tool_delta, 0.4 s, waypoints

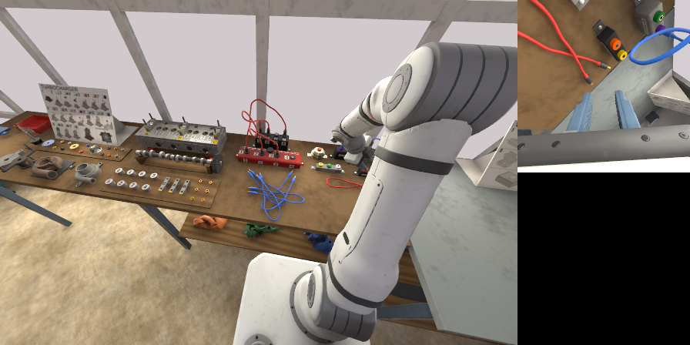R 440 516 483, 66 75 3, 54 -51 68, 30. Base. Head 10 50. Camera 672, 0 77 64, 100 0 0

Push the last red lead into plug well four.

R487476605527472450501 B500500500 E500500
